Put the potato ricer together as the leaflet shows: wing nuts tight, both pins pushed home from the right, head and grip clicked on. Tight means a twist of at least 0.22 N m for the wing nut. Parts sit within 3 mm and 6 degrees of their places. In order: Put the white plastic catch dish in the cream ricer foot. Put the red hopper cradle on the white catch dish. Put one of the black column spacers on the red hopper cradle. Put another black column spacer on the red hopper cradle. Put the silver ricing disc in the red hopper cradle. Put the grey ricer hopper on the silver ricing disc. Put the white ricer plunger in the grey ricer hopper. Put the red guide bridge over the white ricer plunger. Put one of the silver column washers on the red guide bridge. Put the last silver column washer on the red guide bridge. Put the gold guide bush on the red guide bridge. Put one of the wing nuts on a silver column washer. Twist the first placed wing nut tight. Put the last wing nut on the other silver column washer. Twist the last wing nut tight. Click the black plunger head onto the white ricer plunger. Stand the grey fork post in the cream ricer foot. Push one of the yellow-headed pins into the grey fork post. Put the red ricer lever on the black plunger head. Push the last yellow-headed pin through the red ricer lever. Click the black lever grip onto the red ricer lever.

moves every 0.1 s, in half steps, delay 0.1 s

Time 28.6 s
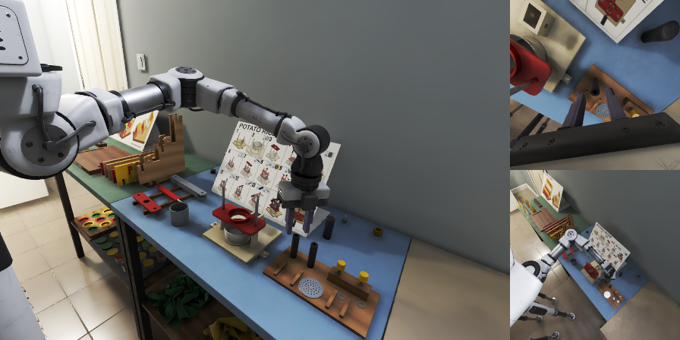C522 R528597376500600500598500520036e451517418

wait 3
R500508500
R502516501
R502526501
R500530500
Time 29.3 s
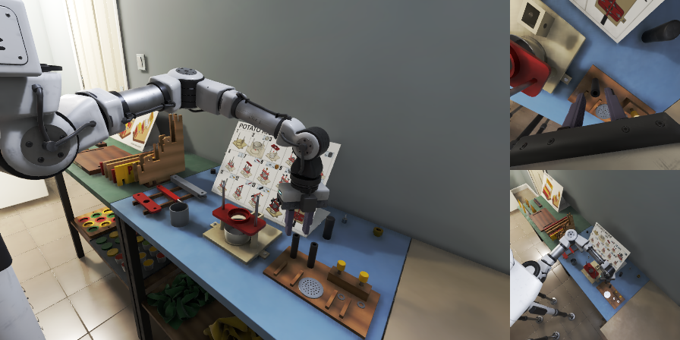C522 R528599377500600500598500520036e452519419

R498526499
R500520500
hold
R500504500
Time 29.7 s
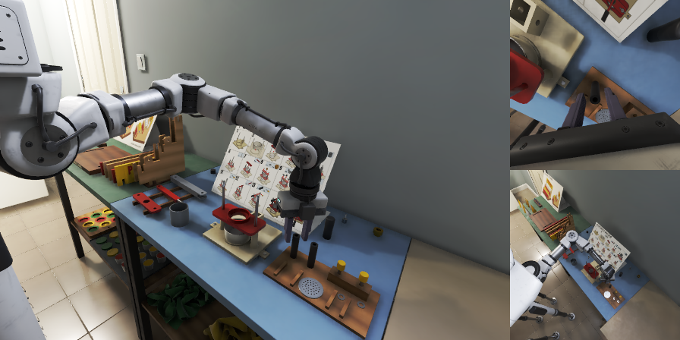C522 R528604377500600500598500520036e452522419

hold
R500500500501500498465
hold
hold
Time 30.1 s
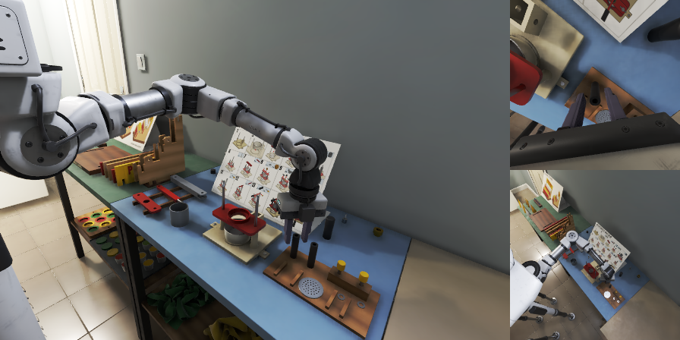C522 R528604377500600500598500520036e452521419

hold
hold
hold
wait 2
R500488500
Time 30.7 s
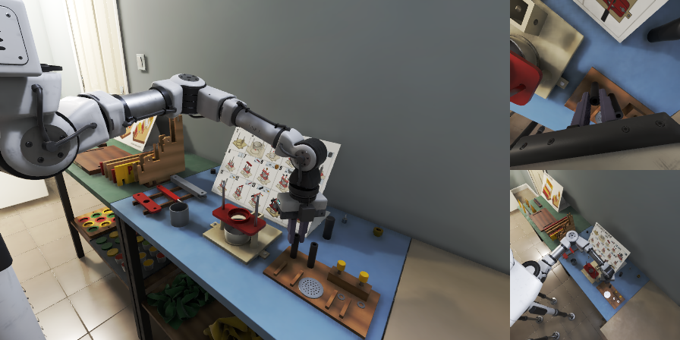C522 R528604377500600500598500520017e452521419

R500472500e496480499
R494450501e491468499
R488430503e482462502
R473416507e463454508
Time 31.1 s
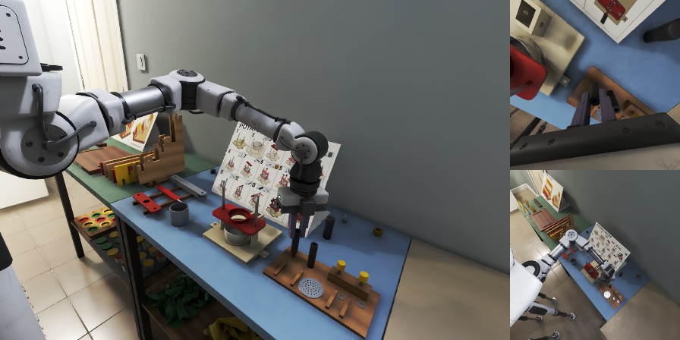C522 R528597377500600501598499520017e450516419

R457410511e449448510
R447410516499500502500e439448510
R441412517e433456511
R439414516e434484516
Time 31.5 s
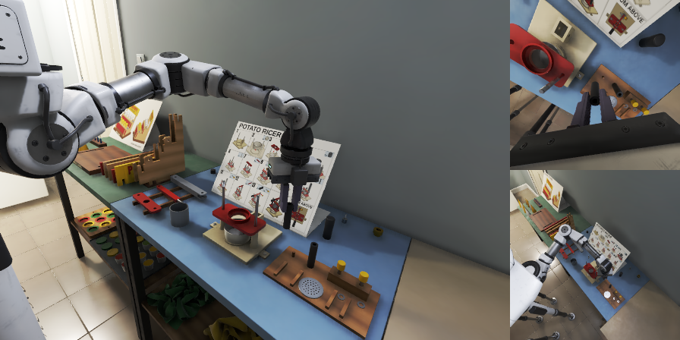C522 R519578379501600500598499520017e437505421

R438418517e435492515
R438428517
R444444516
R463478510
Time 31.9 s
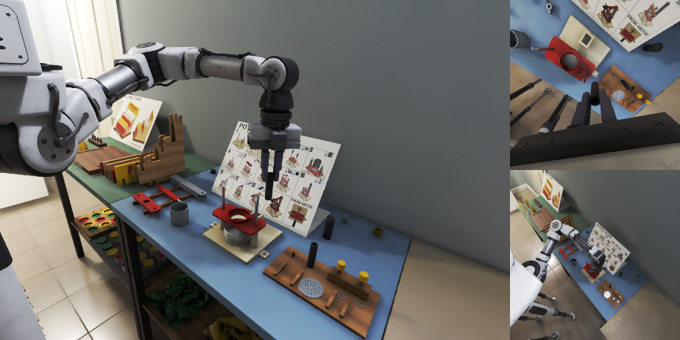C522 R506561383501600500598499520017e423502423

R485508504
R497516500
R500508500
hold
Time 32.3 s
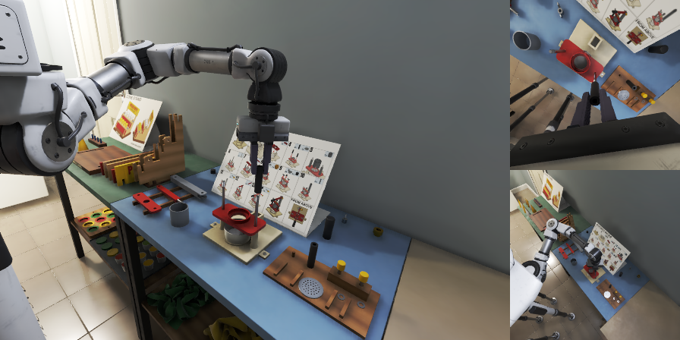C522 R502561384500600500598500520017e422503424

hold
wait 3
R500506500
R500514503501500498500
R500516503
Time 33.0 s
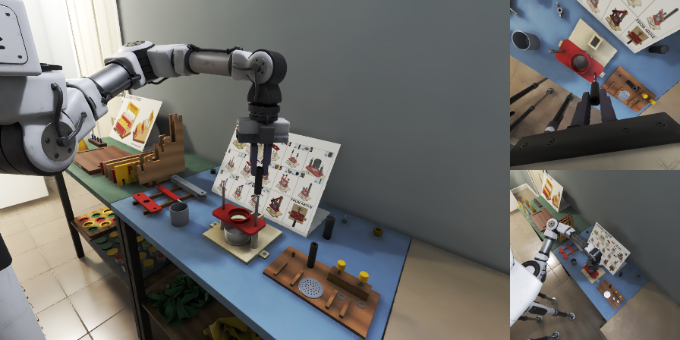C522 R502562384500600500598500520017e422503424

R500514500
R498516499
R500520500
R500530500
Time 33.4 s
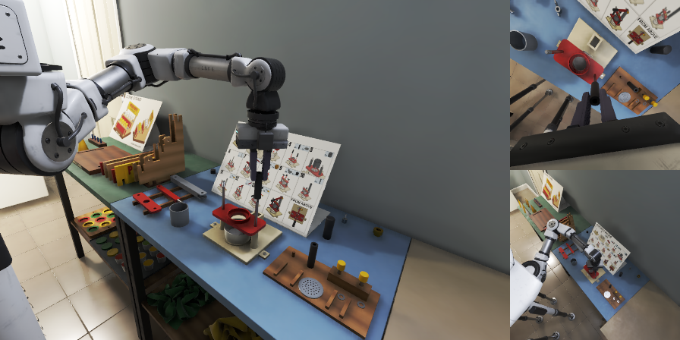C522 R502566384501600500598499520017e422506425

R500540500
R500544500e505516504
R500544500e502514504
R500544500e505516504
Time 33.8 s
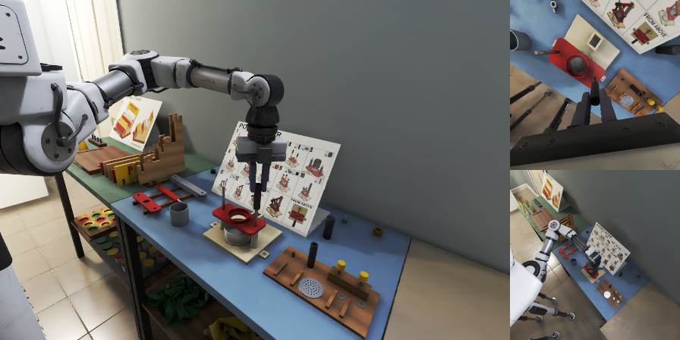C522 R502575384501600500598499520017e422509426

R500544500e504520505
R501542498e508518503
R501540498
R500528500
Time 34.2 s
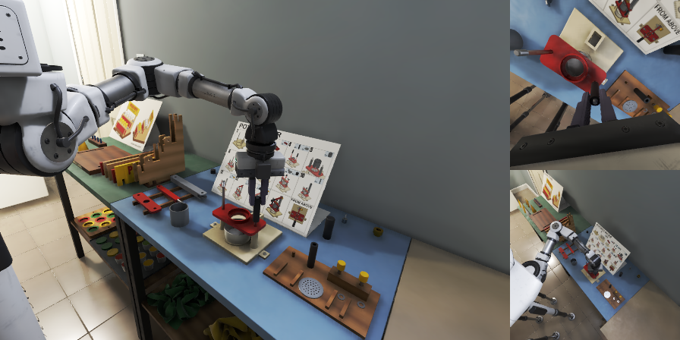C522 R502583384500600500598499520017e423512426

R500516500
hold
R500502500
hold
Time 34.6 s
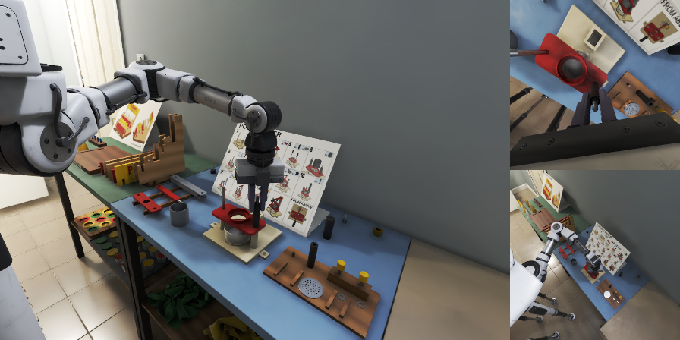C522 R502586384501600500598499520017e424514427

hold
R500500500500500500510
hold
hold
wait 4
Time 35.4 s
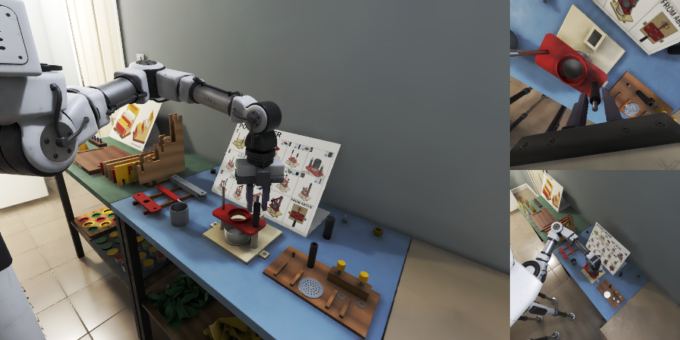C522 R502586384501600500598499520027e424514427

hold
R500490500
R500476500
R499454502
R503438500
R524440490e521468488
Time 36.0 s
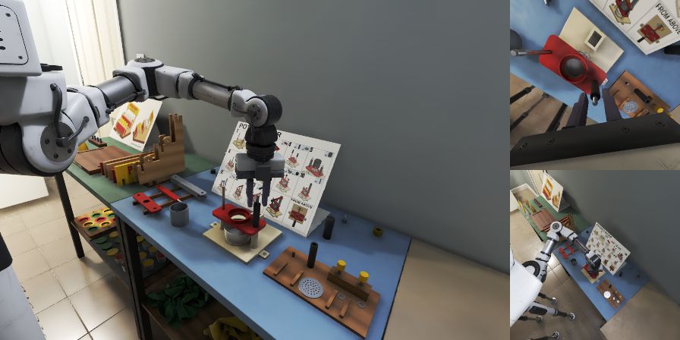C522 R502580384501600500598499520027e423511426

R548460478499500502509e552474483
R571492470
R582520465
R586538463
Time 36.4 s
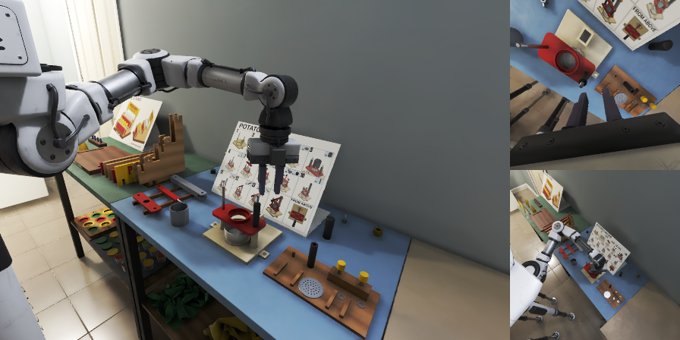C522 R514574379500600500598500520036e437509422

R585546465
R581552467e581528470
R574558469e575530468
R559562476e558536475
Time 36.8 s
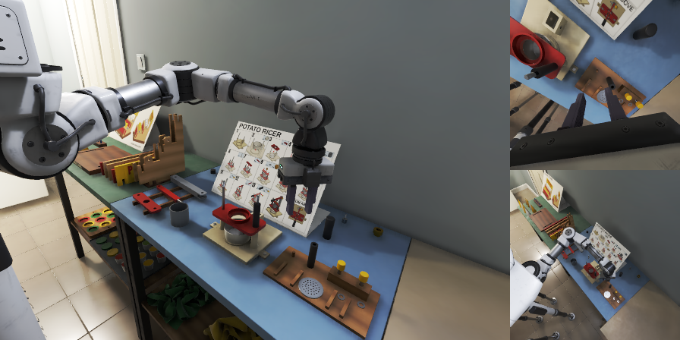C522 R529582373499600500598501520036e451514418

R542564483e539538484
R521552491e521528491
R508534496
R500516500
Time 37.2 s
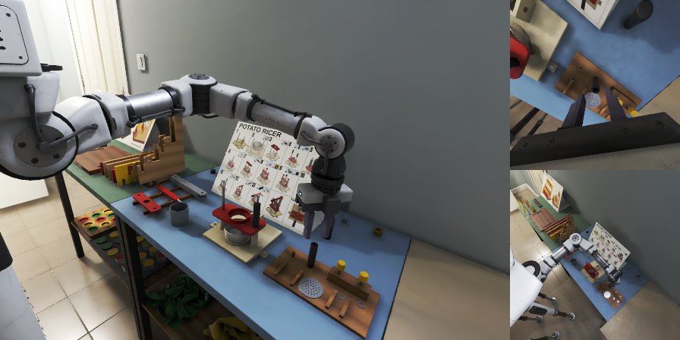C522 R538595368500600500598500520036e462522413

hold
hold
hold
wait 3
R500508500
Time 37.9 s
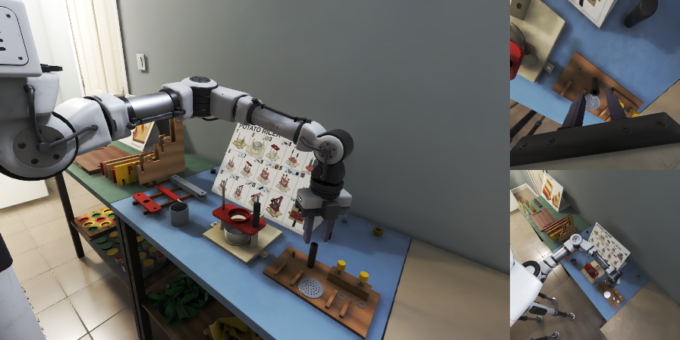C522 R538597369500600500598500520036e461522413

R500516500
R500526500
R502530501
R500526500
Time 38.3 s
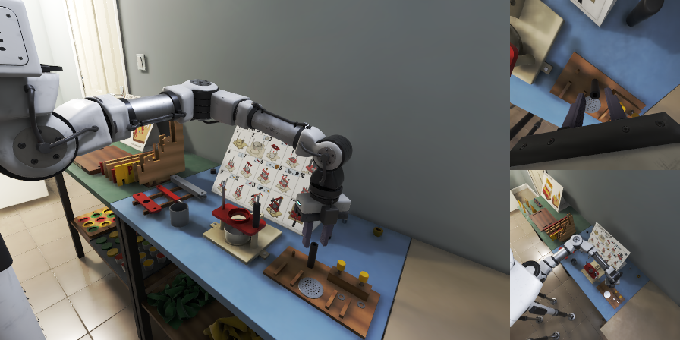C522 R538601369500600500598500520036e462525413

R500520500
hold
R500504500
hold
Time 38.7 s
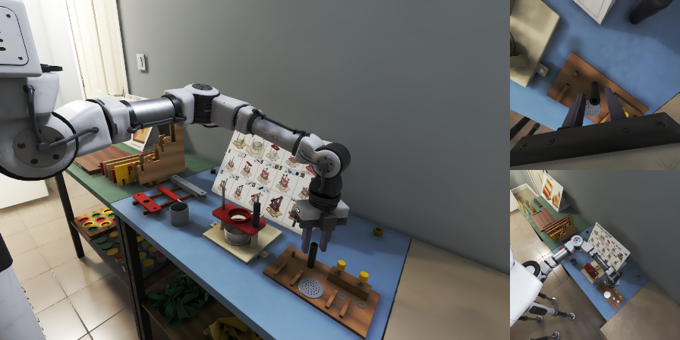C522 R538604369500600500598500520036e462526413

R500500500500500500464
R500500500
hold
hold
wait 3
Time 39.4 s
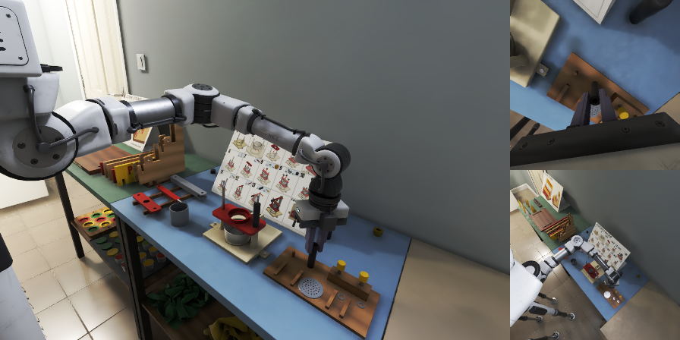C522 R538604369500600500598500520017e462527413

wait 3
R500486500
R500470500e493480503
R496444502e492466501
R491424506e485456504
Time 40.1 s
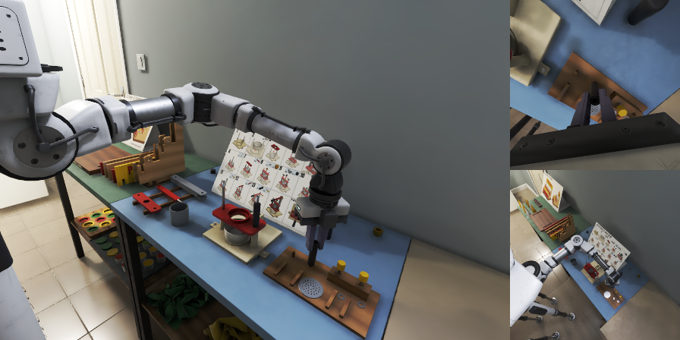C522 R538600369500600500598500520017e461523414

R479408512e470450511
R463404520e457448516
R449408530e439450523
R437416536e428454525
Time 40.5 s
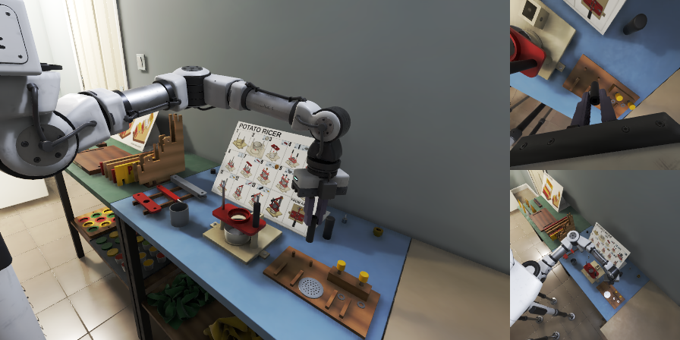C522 R533581372501600500598499520017e452512417

R428428542e417460526
R421438544e411468524
R414446547e405474523
R412454550e399480521
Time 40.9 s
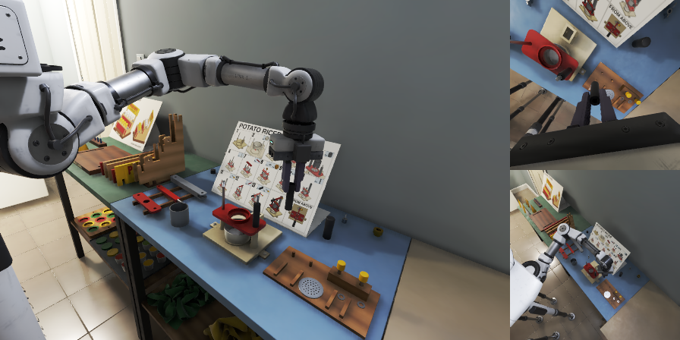C522 R517566381501600500598499520017e433505422

R408462552e395486516
R407468554e391492510
R404476554
R405486553
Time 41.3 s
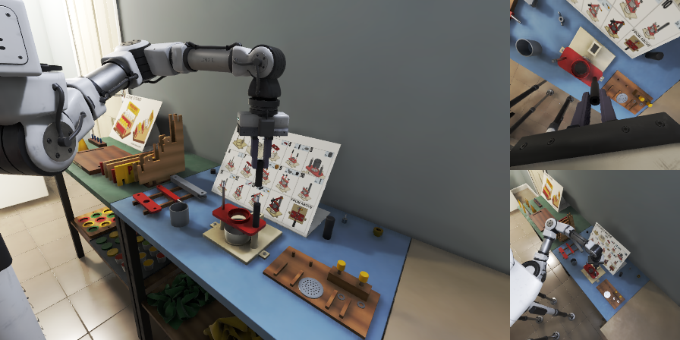C522 R500558390501600500598499520017e416503424

R412500550
R424512544e411516493
R452522529
R479526512
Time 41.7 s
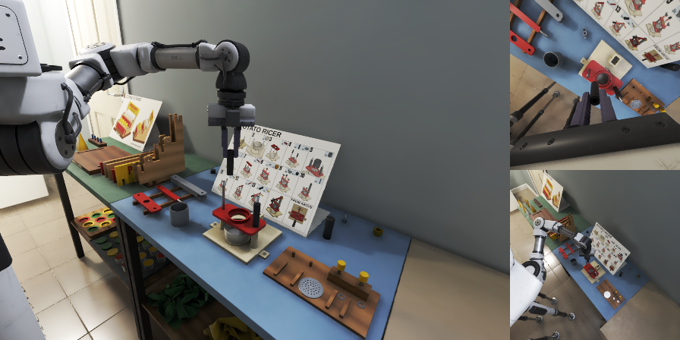C522 R482558401501600500598499520017e394506424

R496518502
R500508500
hold
hold
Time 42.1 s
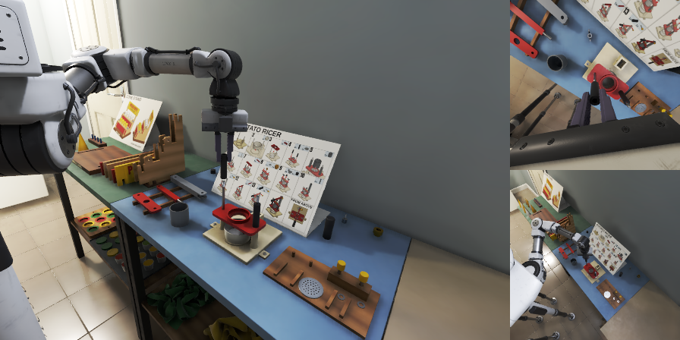C522 R479561402500600500598500520017e391508424

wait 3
R500506500
R500512500
R500516500
R500514500
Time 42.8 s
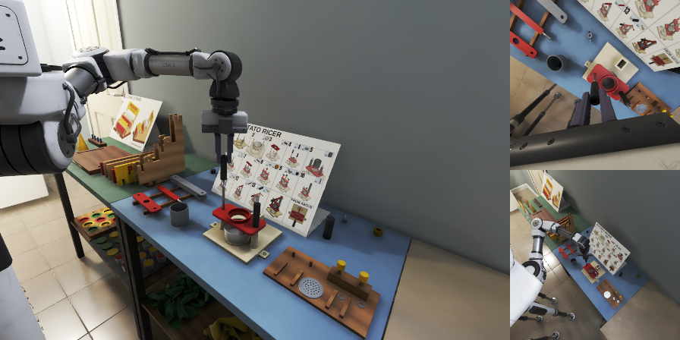C522 R479563402500600500598500520017e391509424

R500516500
R500520500
R500530500
R500540500501500498500
